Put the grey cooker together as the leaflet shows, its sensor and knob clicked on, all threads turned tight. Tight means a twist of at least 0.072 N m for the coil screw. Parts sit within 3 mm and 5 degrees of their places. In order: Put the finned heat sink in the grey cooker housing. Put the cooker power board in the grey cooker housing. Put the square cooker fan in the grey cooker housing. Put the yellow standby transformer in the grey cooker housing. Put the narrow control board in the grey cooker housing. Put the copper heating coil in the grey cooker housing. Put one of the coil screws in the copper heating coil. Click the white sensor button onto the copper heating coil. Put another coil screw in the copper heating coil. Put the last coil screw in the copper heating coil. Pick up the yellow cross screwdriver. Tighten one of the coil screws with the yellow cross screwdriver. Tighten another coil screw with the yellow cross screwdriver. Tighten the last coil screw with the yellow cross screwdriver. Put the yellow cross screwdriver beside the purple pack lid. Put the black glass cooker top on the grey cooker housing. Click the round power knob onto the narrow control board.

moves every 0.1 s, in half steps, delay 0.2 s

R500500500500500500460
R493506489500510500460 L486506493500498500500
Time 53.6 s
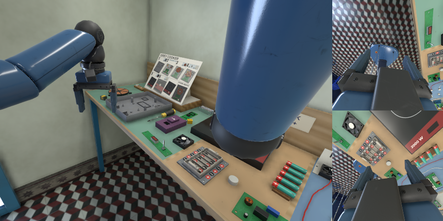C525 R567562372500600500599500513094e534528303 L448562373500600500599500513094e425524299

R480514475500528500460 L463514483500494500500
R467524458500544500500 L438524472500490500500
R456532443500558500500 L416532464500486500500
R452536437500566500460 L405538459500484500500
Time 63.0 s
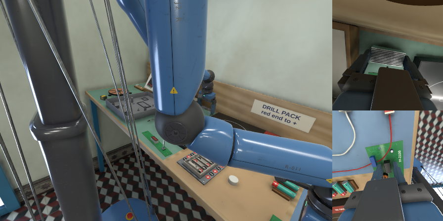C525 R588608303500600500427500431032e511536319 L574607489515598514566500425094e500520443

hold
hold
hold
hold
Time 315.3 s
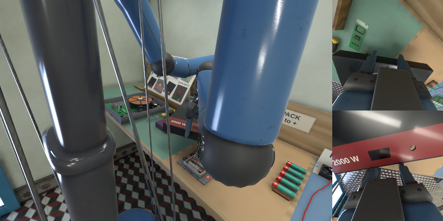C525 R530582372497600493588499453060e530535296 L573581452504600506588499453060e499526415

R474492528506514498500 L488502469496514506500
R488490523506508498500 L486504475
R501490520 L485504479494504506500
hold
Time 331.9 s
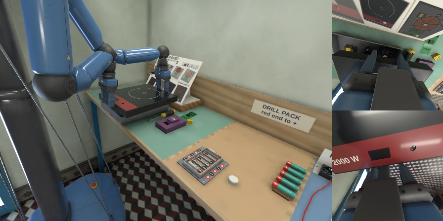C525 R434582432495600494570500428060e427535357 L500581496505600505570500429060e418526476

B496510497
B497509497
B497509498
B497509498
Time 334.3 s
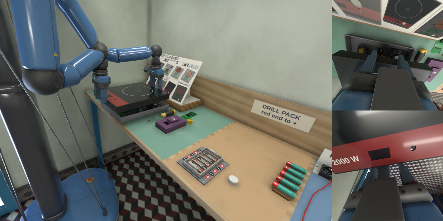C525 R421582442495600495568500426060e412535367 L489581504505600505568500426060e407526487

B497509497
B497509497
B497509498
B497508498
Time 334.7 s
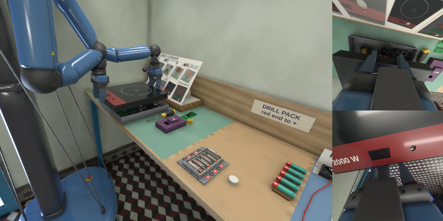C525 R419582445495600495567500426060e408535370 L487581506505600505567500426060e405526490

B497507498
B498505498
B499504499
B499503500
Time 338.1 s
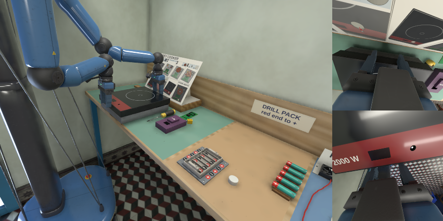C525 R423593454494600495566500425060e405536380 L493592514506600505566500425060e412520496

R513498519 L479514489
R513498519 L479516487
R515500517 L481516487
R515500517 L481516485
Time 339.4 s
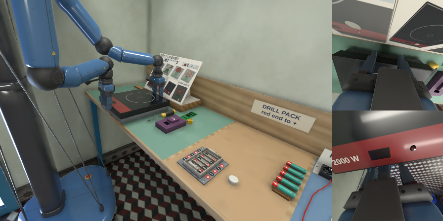C525 R423596454495600496566500425060e405536378 L492596514506600506566500425060e412520496

R495468492509502493500 L498468500491500509500
R503442492504506496488 L494440500
R522438475500516498500 L470440506
R543452453500526500500 L441450514
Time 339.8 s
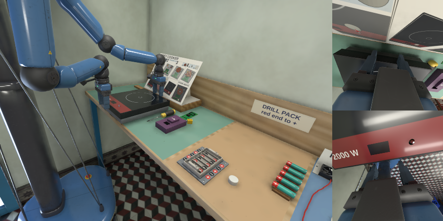C525 R422591452500600500565501424060e404535373 L492591514500600500566500425060e415518497

R563474430500534500500 L408472520
R576492413500538500500 L388490522
R581500407498540500500 L380500522
R585500406498542500500 L380500524
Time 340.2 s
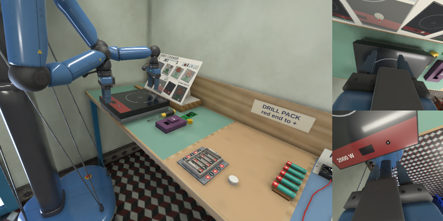C525 R435583438499600501545501411048e396533368 L474582518500600500566500425060e397528496

R585500406498542498500 L380500526
R585502408498542498500 L380502526
R587502408498542500500 L380502524
R587502408498542500500 L384502524
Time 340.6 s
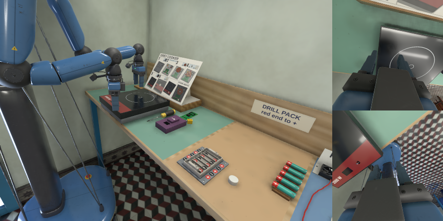C525 R451582420499600501519501402048e385533375 L451582522500600500566500425060e375535492

R585502406498542498500 L394500521
R583502403498542498500 L409500518
R579500399498542500500 L427500513
R575500397498542500500 L445500510
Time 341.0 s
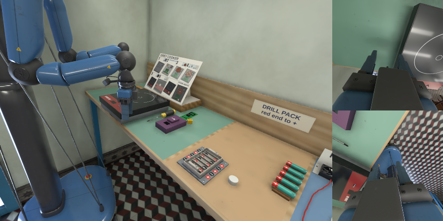C525 R471583397500600502483502402048e393535387 L425582527500600500566499425060e359536485

R569502395498542500500 L470500506
R564502390498542500500 L490500503
R562500388498542500500
R562500388498542500500
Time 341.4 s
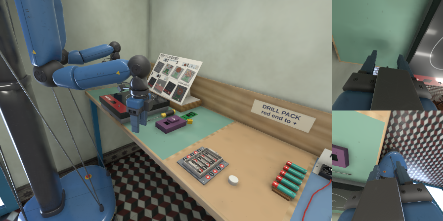C525 R485583377500600502456501410048e409537389 L418582529500600500566500425060e355536481

R562500388498542500500
R560500388498542500500
R560500388498542500500
R560500392498540500500
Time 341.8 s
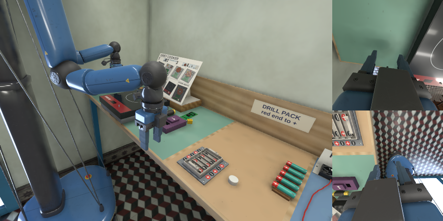C525 R498583353500600501431501428048e427534381 L418582529500600500566500425060e355536481

R555500402498536500500
R546498413498532500500
R537498428498528500500
R528498448500520500500
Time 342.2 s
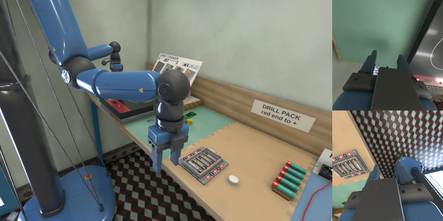C525 R511583329500600501412500453048e442527369 L418582529500600500566500425060e355536481

R516498473500510500500
R505498490
R500500500
hold
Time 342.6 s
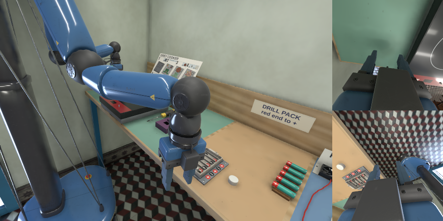C525 R515583321500600501408500462048e448523364 L418582529500600500566500425060e355536481

hold
hold
hold
R498502500
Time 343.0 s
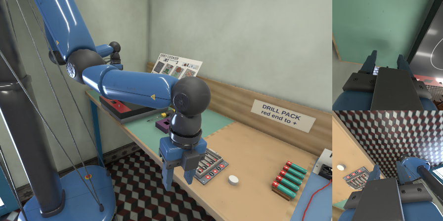C525 R515583322500600500408500462048e448524364 L418582529500600500566500425060e355536481

hold
hold
hold
B502497504
B507487517
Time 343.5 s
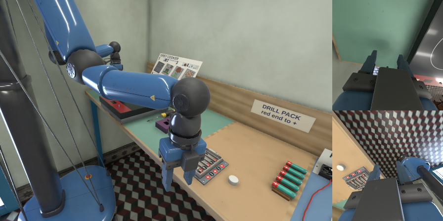C525 R515583321500600500408500462048e447524364 L418582529500600500566500425060e355536481

B515473535
B522461550
B527455557
B527454557
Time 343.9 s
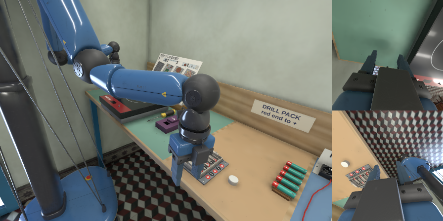C525 R528582328501600500411501455048e463524366 L416582528501600500571499430060e359536473

B524459552
B518470540
B510484524
hold
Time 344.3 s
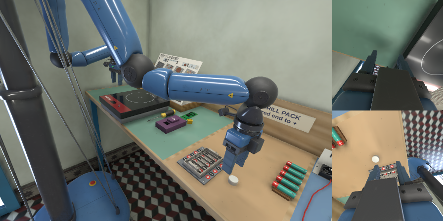C525 R567585345499600501420499440048e490524370 L421582522499600501583501444060e370536461

hold
hold
hold
hold
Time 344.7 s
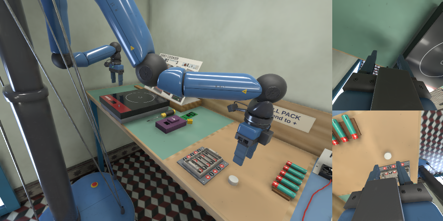C525 R566583349500600500421500439048e491524372 L418582523500600500583500445060e370536460

hold
hold
hold
hold
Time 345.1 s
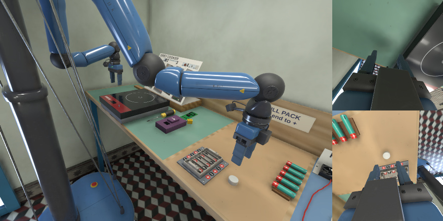C525 R568584348499600500421500439048e491524371 L420582522500600500583500445060e371536460

hold
R500524502
R506552502
R506558504
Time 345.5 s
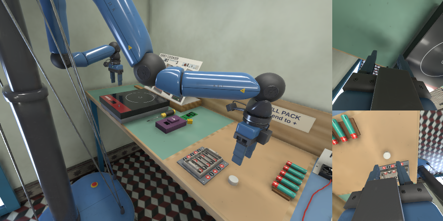C525 R567584348500600500421500439048e491524371 L419582523500600500583500445060e371536460

R504546504498502498500
R502524502
R498506502
hold
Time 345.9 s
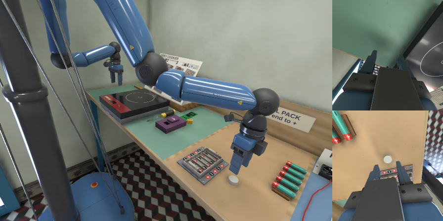C525 R568595349500600500420500440048e492523372 L419582522500600500583500445060e371536460

hold
hold
hold
R502500498
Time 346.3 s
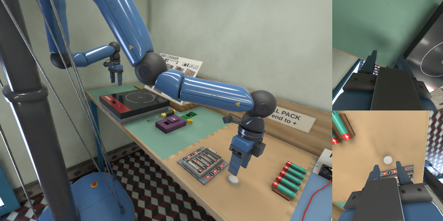C525 R568595349501600500420500440048e492523372 L419582522500600500583500445060e371536460

R504500498
R502498498
hold
hold
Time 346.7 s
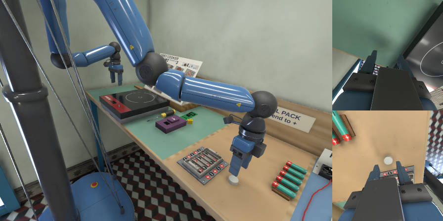C525 R568595349500600500420500440048e493523371 L419582522500600500583500445060e371536460

hold
R498522502
R494544502502498502500
R494552502
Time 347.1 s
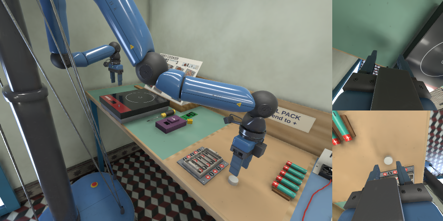C525 R568597349500600500420500440048e493523371 L419582522500600500583500445060e371536460

R498548500
R500540502
R500528500500500498460
R498514500500500500460
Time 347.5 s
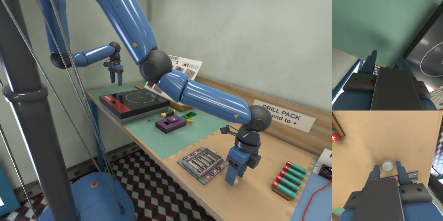C525 R568608349499600501421500439048e496520370 L419582522500600500583500445060e371536460

R500502500500502500460
hold
R500500500500500500466
hold
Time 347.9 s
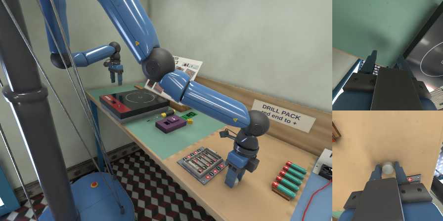C525 R567609349500600501420500440031e497520370 L419582522500600500583500445060e371536460

hold
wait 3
R500494500
R500468500500498500500
R498438500500496500500
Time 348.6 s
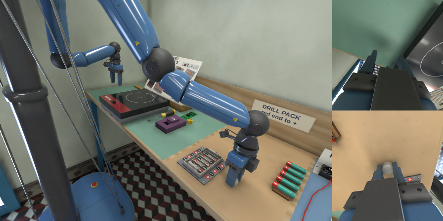C525 R567608349500600501421500439031e497520370 L419582522500600500583500445060e371536460

R494410502500492500500
R489396507500488500500
R472412524500482500500
R453440541500476502500
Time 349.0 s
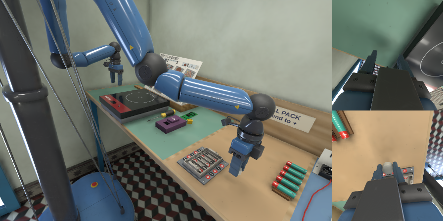C525 R566589350501600500425501434031e490524372 L419582522500600500583500445060e371536460

R430468559500468502500
R415488574502462502500
R406498582502460502500
R404500582500458500500
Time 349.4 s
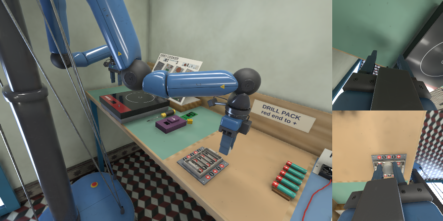C525 R553583362500600500441500419031e475532379 L419582522500600500583500445060e371536460

R402502581500458500500
R402502581502458502500
R404502582502458502500
R406502582502460500500
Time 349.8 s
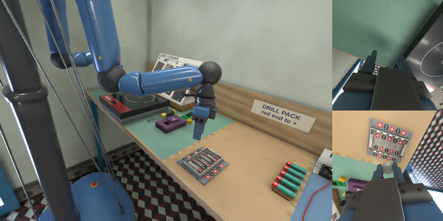C525 R532583380500600500469500405031e453536385 L419582523500600500583500445060e371536460

R404502582502460500500
R404502582502458502500
R404500582500458502500
R404500582502458500500
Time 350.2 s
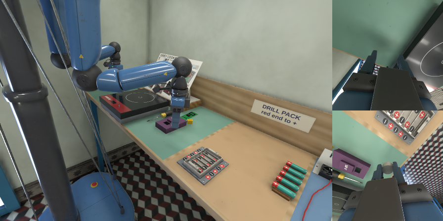C525 R509583400500600500503500400031e433536383 L419582523500600500583500445060e371536460

R404502582502458500500
R406502582502458502500
R406502582502458502500
R404502582502460502500
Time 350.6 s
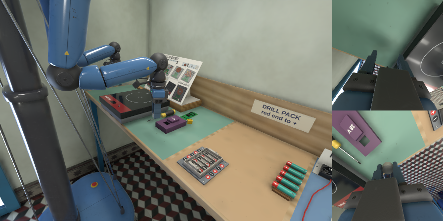C525 R491583415500600500530500405031e425533370 L419582522500600500583500445060e371536460

R404502582502460502500
R406500582502458502500
R406500584502458502500
R406502582502460502500
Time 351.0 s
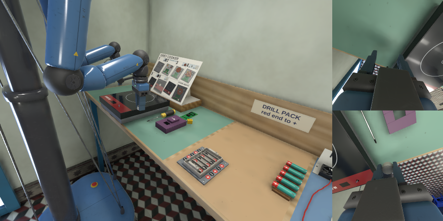C525 R470583433501600500558500419031e435533361 L419582522500600500583500445060e371536460

R413502574500464502500
R423500565500468502500
R438500552500474502500
R453500539502480502500
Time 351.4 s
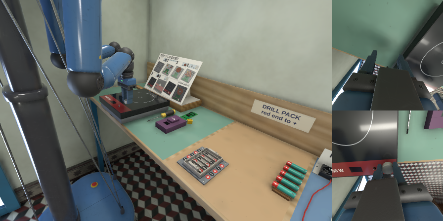C525 R452583449500600500578500437031e445535369 L419582523500600500583500445060e371536460

R474500522
R491500507500496500500
hold
hold
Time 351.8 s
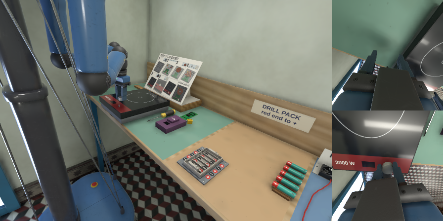C525 R445583454500600500583500445031e447536375 L419582523500600500583500445060e371536460

R494508494
R491516487
R489520485498502502500
R489518485
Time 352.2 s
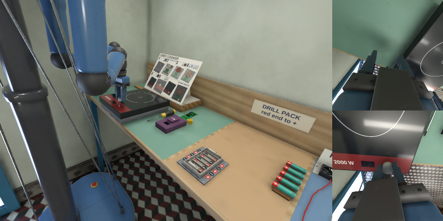C525 R444585452500600500584500445031e447536373 L419582523500600500583500445060e371536460

R493518491
R498516498
R500514500
R500512500
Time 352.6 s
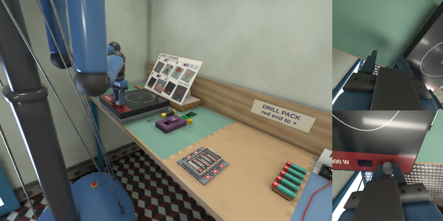C525 R443589451499600499583500444031e447535371 L419582522500600500583500445060e371536460

R500508500
R500506500
hold
hold
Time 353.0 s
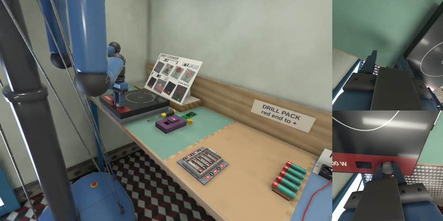C525 R443591451499600499583500444031e447535371 L419582522500600500583500445060e371536460

R500502500
R500506500
R500512500
R500518500
R500522500
R500524498
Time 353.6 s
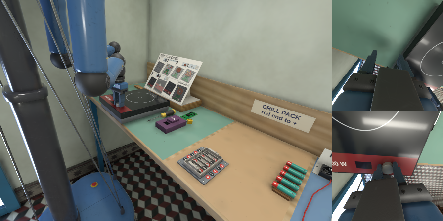C525 R443591451499600500583500444031e447535371 L419582522500600500583500445060e371536460

hold
R500526498
hold
hold
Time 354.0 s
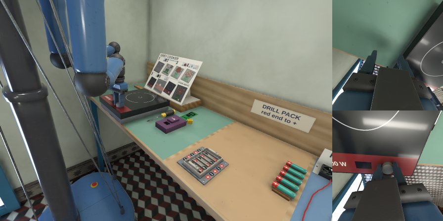C525 R443591451499600500583500444031e447535371 L419582522500600500583500445060e371536460

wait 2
R502498500
R502498500498500500510
R502498502500500500509
R500498500
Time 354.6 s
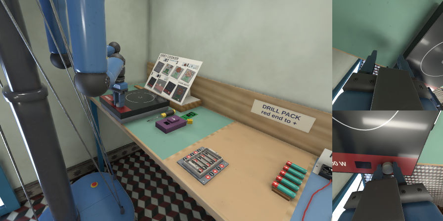C525 R443591451499600499583500444031e447536371 L419582523500600500583500445060e371536460

hold
hold
hold
hold
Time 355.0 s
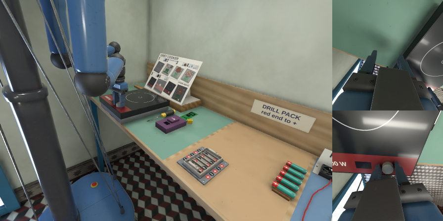C525 R443591451499600499583500444040e447535371 L419582522500600500583500445060e371536460

hold
R500496500
R500470500
R500444500500500500540
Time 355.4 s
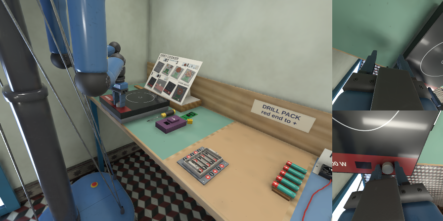C525 R443590451499600499583500444040e447535371 L419582523500600500583500445060e371536460

R500438500500500498500
R500448500
R500470500
R500490500
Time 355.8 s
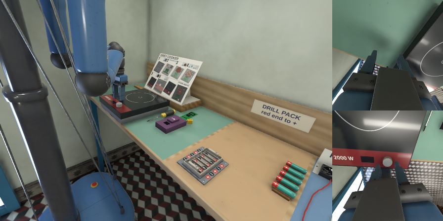C525 R443578451500600500583500444042e447536372 L419582522500600500583500445060e371536460

hold
hold
hold
hold
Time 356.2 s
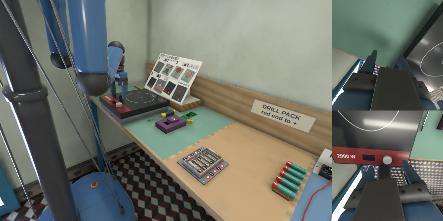C525 R443577451500600499583500444080e447536373 L419582522500600500583500445060e371536460

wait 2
R498500502
hold
R498498502
hold
R500500500
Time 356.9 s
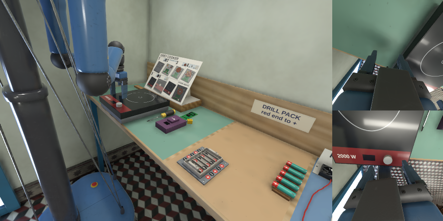C525 R443577451500600499583500444080e447536373 L419582522500600500583500445060e371536460

hold
hold
hold
hold
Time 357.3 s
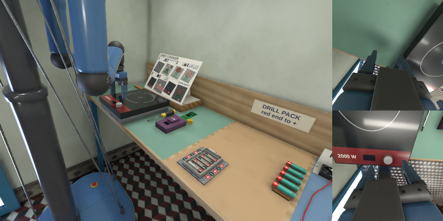C525 R443577451500600499583500444080e447536373 L419582522500600500583500445060e371536460

hold
hold
hold
hold
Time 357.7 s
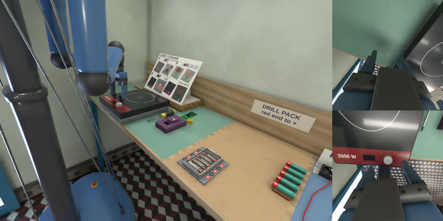C525 R443577451500600499583500444080e447536373 L419582522500600500583500445060e371536460

done
